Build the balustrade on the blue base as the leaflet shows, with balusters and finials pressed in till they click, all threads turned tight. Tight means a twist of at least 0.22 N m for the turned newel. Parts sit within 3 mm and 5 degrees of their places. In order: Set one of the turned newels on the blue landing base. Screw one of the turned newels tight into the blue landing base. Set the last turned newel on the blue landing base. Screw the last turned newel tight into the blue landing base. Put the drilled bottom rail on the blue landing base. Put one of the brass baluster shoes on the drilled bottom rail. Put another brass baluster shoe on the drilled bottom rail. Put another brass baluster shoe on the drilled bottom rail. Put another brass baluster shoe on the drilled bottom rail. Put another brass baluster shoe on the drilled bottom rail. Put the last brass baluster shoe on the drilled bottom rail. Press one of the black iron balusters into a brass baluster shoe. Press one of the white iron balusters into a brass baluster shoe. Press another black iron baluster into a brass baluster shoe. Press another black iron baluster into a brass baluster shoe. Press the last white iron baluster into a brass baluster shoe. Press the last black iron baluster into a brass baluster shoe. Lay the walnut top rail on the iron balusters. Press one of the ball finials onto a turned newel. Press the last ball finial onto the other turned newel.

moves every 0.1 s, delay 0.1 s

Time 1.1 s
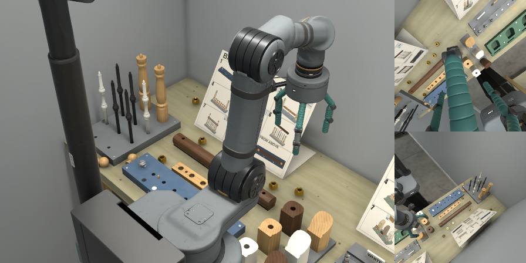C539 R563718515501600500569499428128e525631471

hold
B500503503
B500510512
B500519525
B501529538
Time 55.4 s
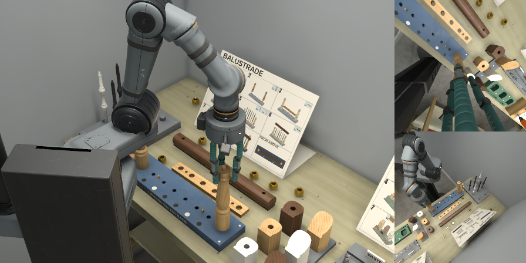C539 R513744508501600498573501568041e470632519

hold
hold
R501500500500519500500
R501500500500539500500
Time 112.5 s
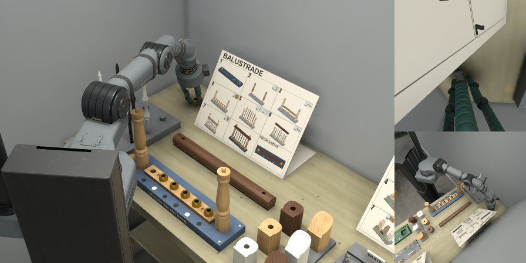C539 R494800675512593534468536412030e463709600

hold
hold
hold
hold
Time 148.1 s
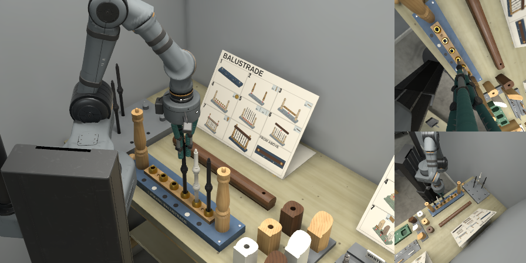C539 R486751537501600500560499580010e446634535

R500508500499500500500e506502501
Re505502501
hold
hold
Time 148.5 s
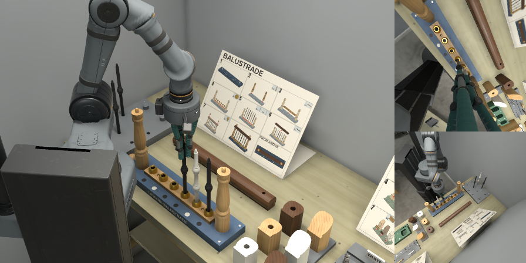C539 R486751537501600500560499580010e446634535

R500503500
R500499500
R500498500
hold
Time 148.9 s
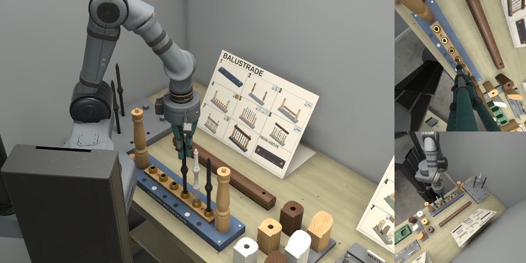C539 R486751537501600500560499580010e445634535

hold
R500499500500500500516
hold
hold
hold
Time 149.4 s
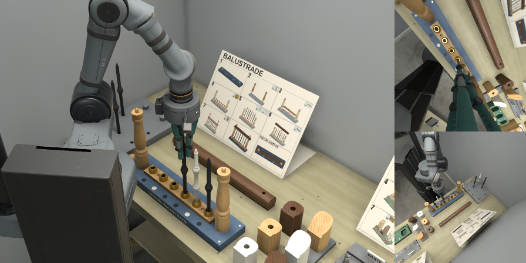C539 R486751537501600500560499580015e445634535

hold
hold
hold
hold
R500487500
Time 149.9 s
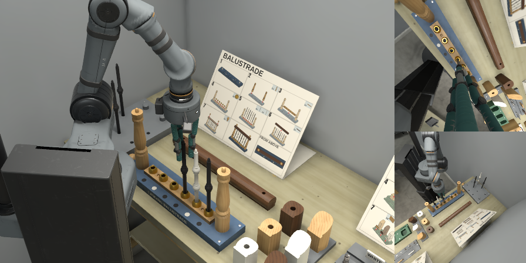C539 R486751537501600500560499580026e445634535

R499473501500500500506
R494462507
R488459515
R480467527
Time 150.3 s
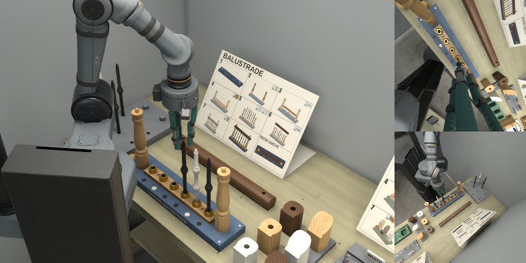C539 R484738539502600500560499580032e437632535

R472477537
R468482542
R467483543
R467484542500500502500
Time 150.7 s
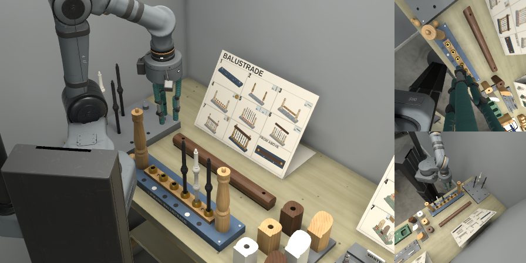C539 R471727557502600499560499580032e421631534

R468486543
R469491543
R467496545
R467501545
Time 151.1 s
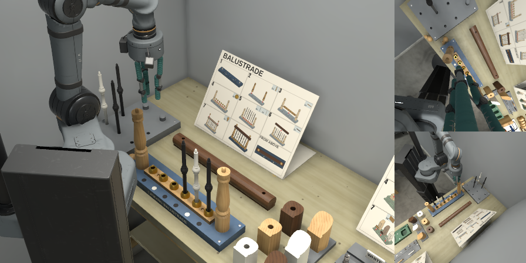C539 R459722573501600499560501580032e419631535

R468505545
R469508546
R469510545
R469511544
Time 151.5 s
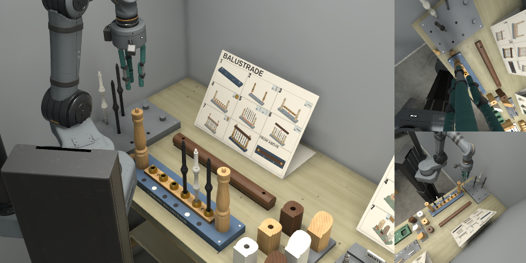C539 R445725593501600499560501580032e418633544

R468512543
R469513542e492515531
R470514541e491516530
R475513534e493514526
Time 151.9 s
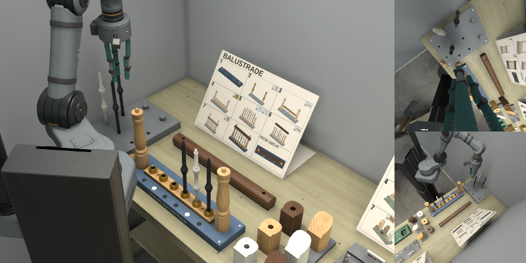C539 R432730612500600499560501580032e416638557

R482513525e495511519
R490513514e497508512
R496513506e498505506
R499508502
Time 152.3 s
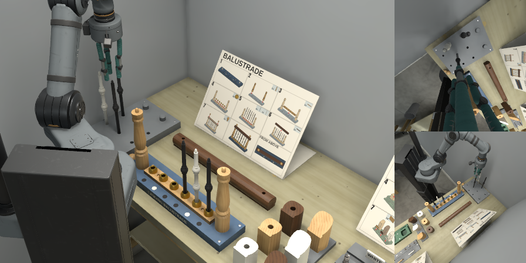C539 R425735621500600499560500580032e414643567

hold
hold
hold
hold
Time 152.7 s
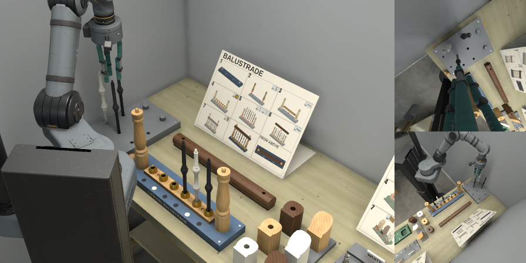C539 R425737621500600500560500580032e414644567

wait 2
R500512500
R500523500
R500529500
R501529500500500500468
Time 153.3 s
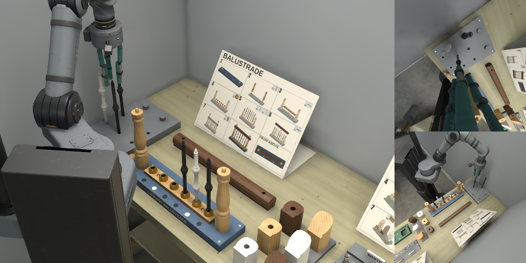C539 R425742621500600500560500580032e414645569

R500525500
R500518500
R500508500
R500502500
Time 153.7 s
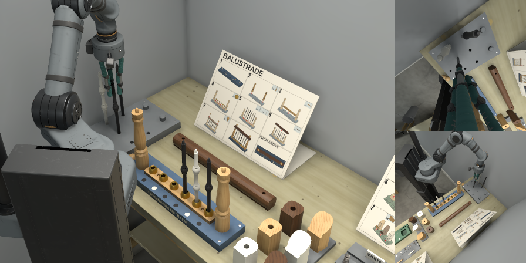C539 R425752621500600500560500580019e414649572

hold
hold
hold
hold
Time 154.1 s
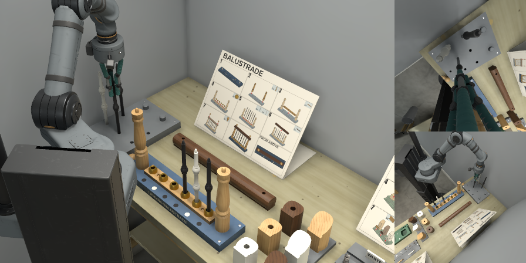C539 R425753621500600500560500580010e414649572

R500488500
R501475500
R501466500
R502463499500499501500
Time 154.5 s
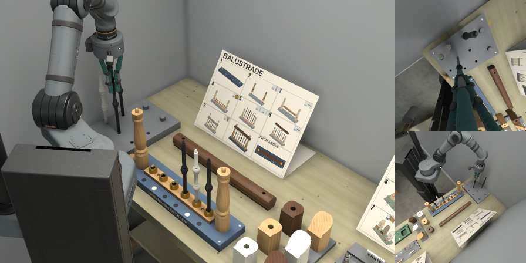C539 R425748621500600500560500580010e414647570

R512463491
R523467482
R533477474
R538485469
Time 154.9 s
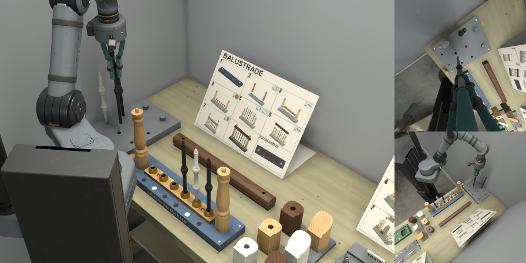C539 R430732617499600501559500580010e416640563

R539492466
R539496465
R537499463
R535500460
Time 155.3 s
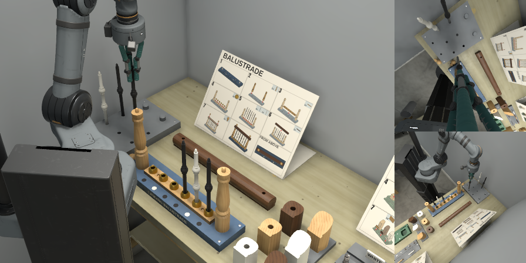C539 R447728603499600501559500580010e422636553

R530502458
R526504455e500496482
R523505454
R522506453
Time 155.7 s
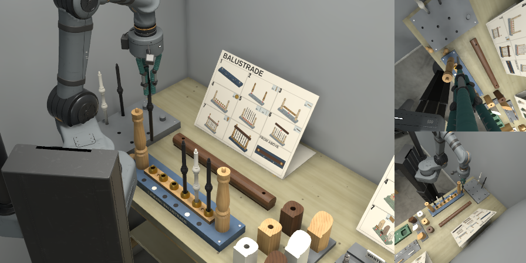C539 R460729584499600501559500580010e424633544

R523506453
R523506453
R521506455
R519506458
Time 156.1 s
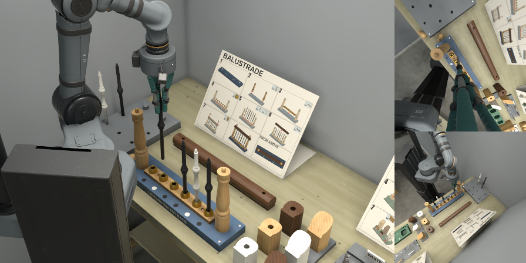C539 R470731564499600501559500580010e425631537

R516506466
R512506476
R507508487
R502510494
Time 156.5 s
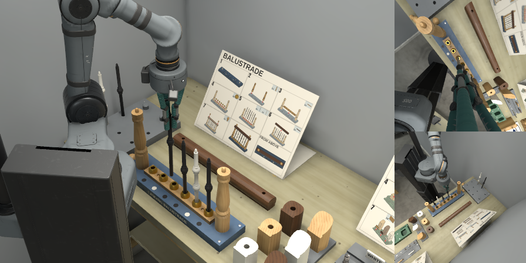C539 R476734549499600500559501580010e428631535

R500506498
R500502500
hold
hold
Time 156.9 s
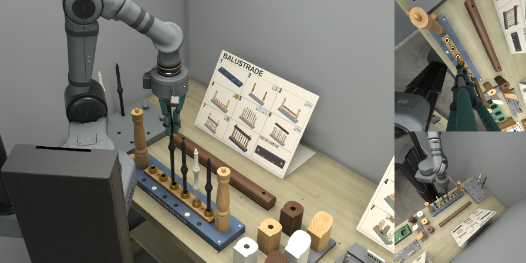C539 R477737547499600499559501580010e430631536

hold
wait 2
R499504499500500499500
R499509498500500498500
R499511499
